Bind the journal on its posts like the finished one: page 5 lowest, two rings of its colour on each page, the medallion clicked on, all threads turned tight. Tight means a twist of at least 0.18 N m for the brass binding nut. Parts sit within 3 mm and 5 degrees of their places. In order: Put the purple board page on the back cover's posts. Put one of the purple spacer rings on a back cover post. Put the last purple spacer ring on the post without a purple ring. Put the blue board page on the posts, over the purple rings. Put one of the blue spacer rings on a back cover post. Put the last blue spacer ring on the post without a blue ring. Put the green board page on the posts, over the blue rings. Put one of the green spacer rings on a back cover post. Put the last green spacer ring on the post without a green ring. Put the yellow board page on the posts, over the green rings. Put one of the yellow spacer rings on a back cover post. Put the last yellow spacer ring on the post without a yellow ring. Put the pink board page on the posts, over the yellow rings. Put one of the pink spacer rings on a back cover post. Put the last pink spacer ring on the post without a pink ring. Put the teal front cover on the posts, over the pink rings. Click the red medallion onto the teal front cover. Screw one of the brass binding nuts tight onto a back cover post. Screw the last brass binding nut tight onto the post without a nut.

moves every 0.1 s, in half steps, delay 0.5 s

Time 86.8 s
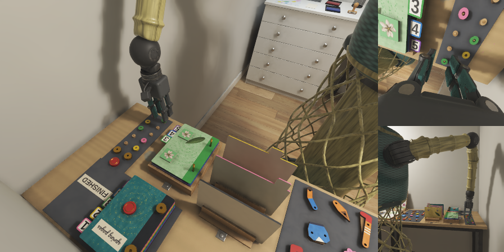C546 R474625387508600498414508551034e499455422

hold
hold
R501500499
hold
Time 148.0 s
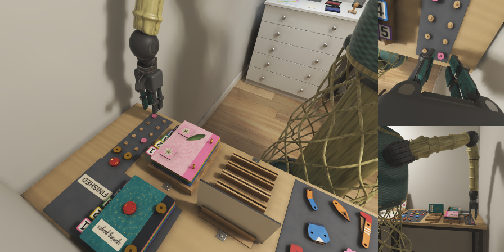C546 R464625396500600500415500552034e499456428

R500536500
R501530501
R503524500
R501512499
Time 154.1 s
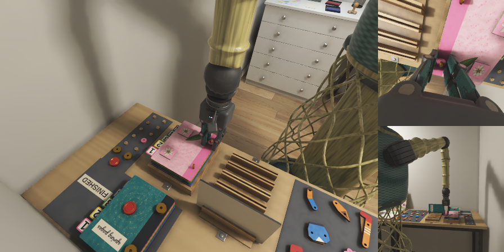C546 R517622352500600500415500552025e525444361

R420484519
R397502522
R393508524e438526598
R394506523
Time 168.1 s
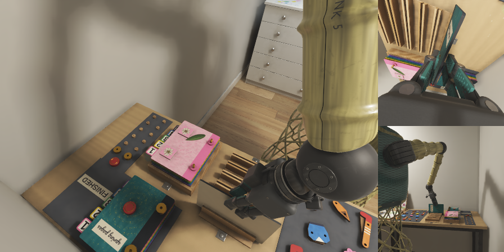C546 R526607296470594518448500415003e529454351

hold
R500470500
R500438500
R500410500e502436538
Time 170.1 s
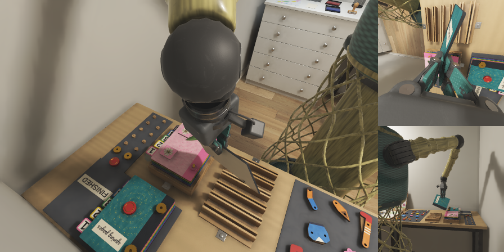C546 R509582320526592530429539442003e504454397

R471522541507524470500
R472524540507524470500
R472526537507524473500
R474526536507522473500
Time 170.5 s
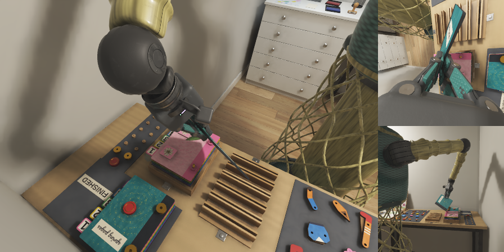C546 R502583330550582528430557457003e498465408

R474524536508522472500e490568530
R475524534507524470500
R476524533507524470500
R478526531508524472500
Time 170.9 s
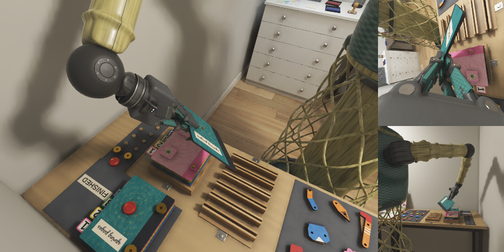C546 R495588339571568521438573473003e495478416

R481524526508524472500
R482524524507524470500
R482524524507522470500
R485526521507522470500
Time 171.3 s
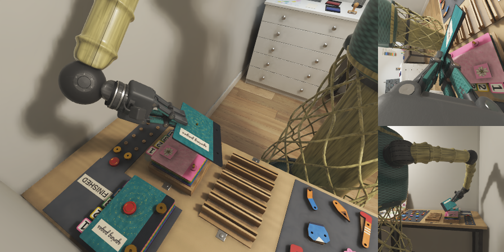C546 R489593346586550510452587487003e493493421

R489524517507522473500
R492520511505520477500
R494514509504516482500
R497508503503508489500
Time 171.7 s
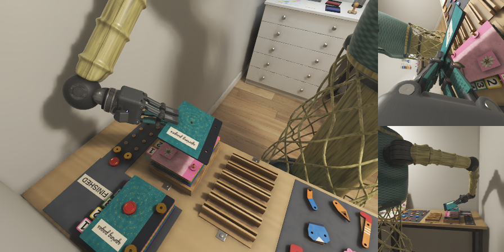C546 R485599352595529496471596499003e493507425

hold
hold
hold
hold
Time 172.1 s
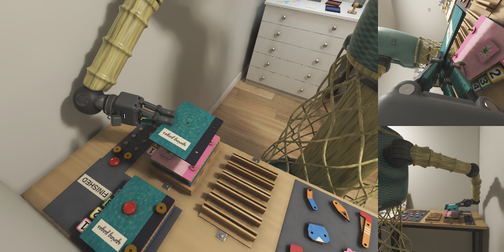C546 R482603355598513482488599505003e494518427

hold
hold
R501522501500502500500
R501544501
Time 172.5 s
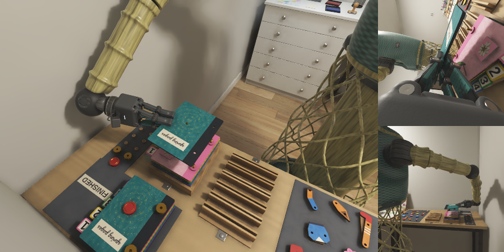C546 R482603355598511482490599506003e495519427

R501554501
R500548500
R503538500
R503526500
R501520499
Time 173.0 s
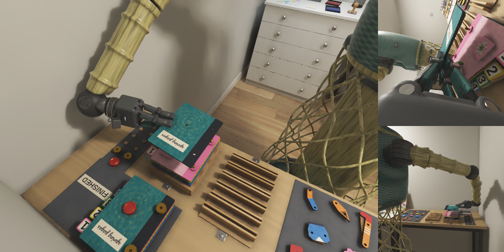C546 R482608356597511481490599506003e495523426

R501518499
hold
hold
hold
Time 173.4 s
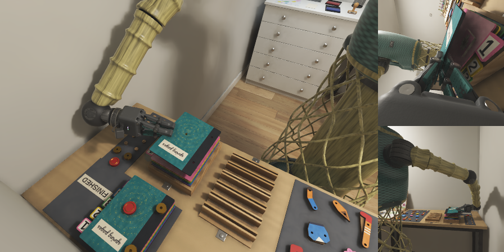C546 R483617356598511481490599506003e498530422

hold
R501500499501500499500
hold
hold
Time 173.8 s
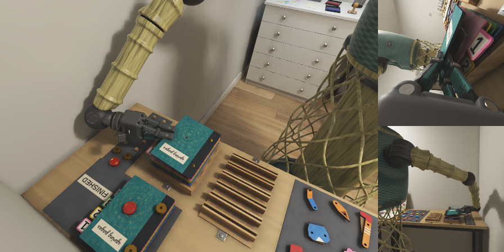C546 R483619355598511481490599506003e498533421

R500502500
hold
R501502499
hold
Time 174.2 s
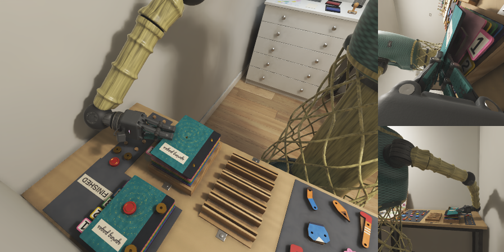C546 R483619355598511481490599507003e498533420

hold
hold
R494494503504500510510
R489490506510500518500
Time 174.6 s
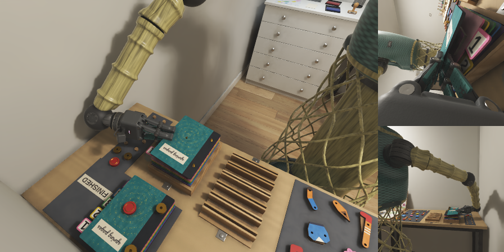C546 R483620355598511481490599507003e499533420

R483488512514500525500
R482492513519500529500e483436523
R480492512520500531500
R482490510519500532500
R483484509519500532500
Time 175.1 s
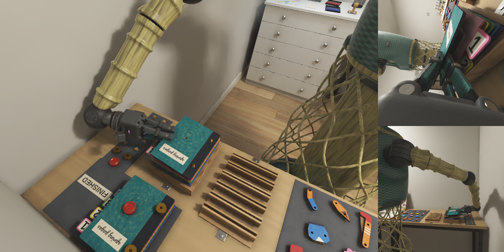C546 R481619356597518481484598510016e497529421

R485476507519500532530
R486474506517500531500
R480476503516500532500
R470492493515502534500
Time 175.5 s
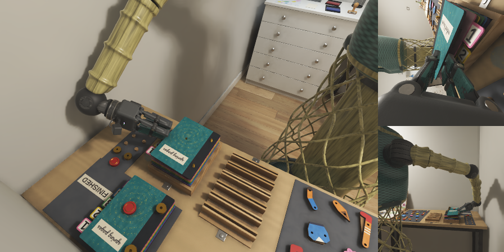C546 R477618358590541485463590523016e494514426

R460506481510504535500
R456516474508504535500
R453518474506506534500
R453518474505506535500
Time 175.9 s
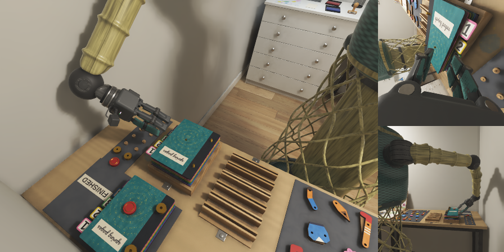C546 R474613360578562492444575534046e493496427

R453518474506506537500
R453520474506506537500e505476472
R450518474506506537500
R450518474506506537500
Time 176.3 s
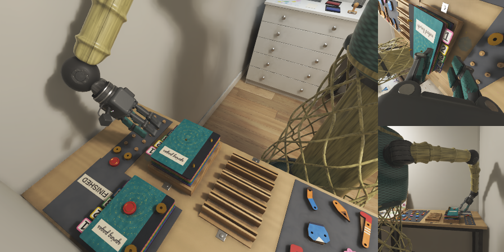C546 R464616355559580494428556541046e493488422

R452518472506504537500
R453520474506504537500
R453516474505506535500
R462514479503506531500
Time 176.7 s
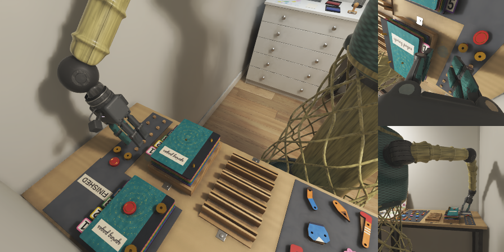C546 R454620350536593495418534547046e494484415

R470510485502504524500
R483506492502502513500
R496502496501500504500
hold
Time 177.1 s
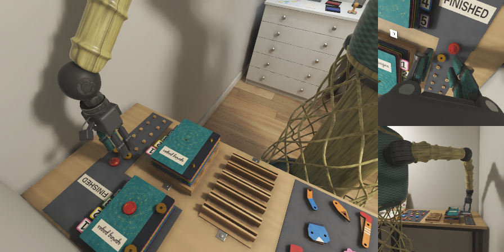C546 R443624344511599498414510551046e496480404

hold
hold
R497520500501500501493
R494542500
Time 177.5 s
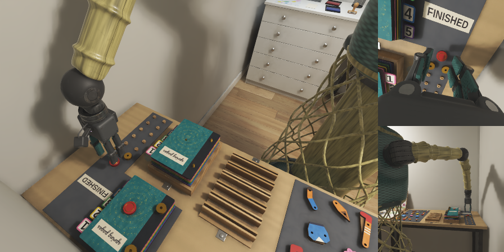C546 R439625342500600499415500552046e498479398

R496550499
R497540497
R503530503
R504520504
R504510504
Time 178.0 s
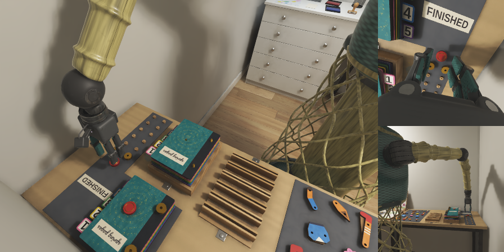C546 R439628342499600500415499552039e498483396

hold
hold
R500500500500500500473
hold
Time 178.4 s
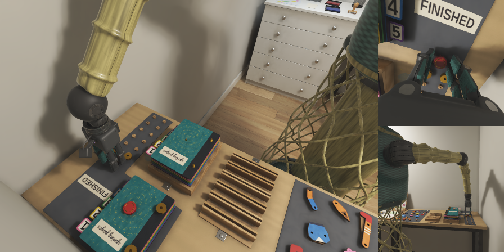C546 R438636342500600500415500552039e498489395

hold
hold
hold
hold
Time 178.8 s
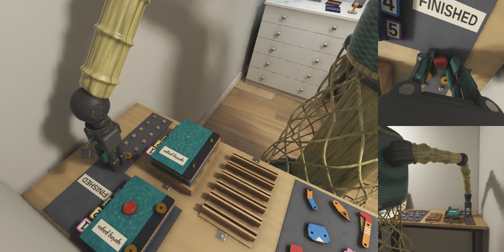C546 R438637342499600500415499552039e498489395

R503470500
R511440500e500444514
R537424505
R569428512
R586430512
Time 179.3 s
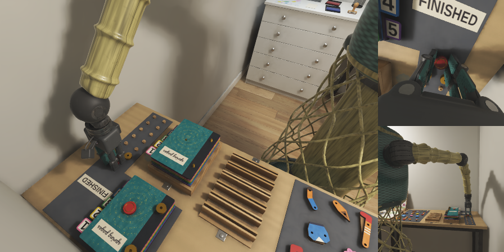C546 R438637342499600500415500552028e498489395

R594436513
R598448514
R603460517
R609468517
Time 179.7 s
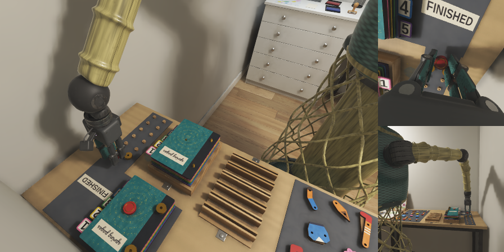C546 R444626343499600500415499552028e499472397

R608472516
R602474516
R594476513
R571482510
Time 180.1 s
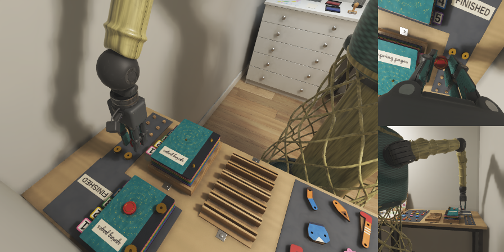C546 R464613346499600500415499552028e506451394

R547490507
R523496503
hold
hold
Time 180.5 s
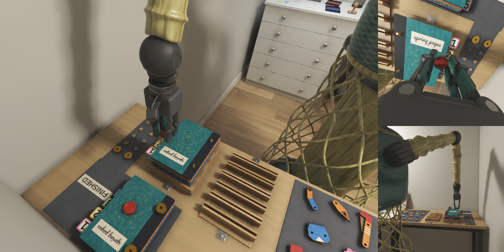C546 R486607350499600500415499552028e515437386

R501500501
hold
hold
hold
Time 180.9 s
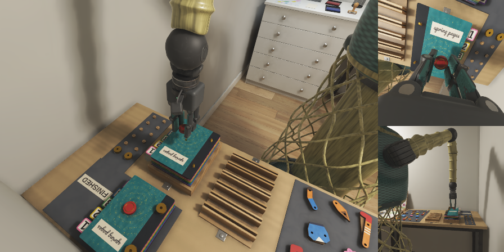C546 R495605351499600500414499552028e518434384

R503522503
R507546504
R509554506
R506548506
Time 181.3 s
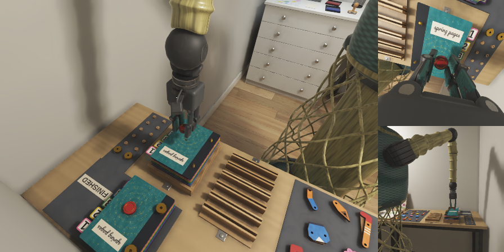C546 R495605351499600500415499552028e518434384

R503536503
R503528503
R501524501
R501522499
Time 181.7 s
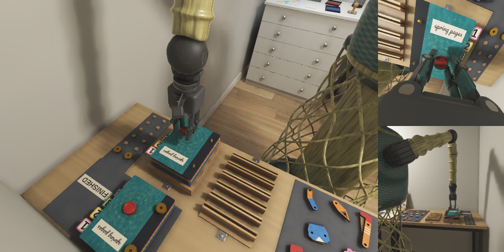C546 R496612352500600500414500552028e516440380

R501526499
R500534500
R500534500
hold
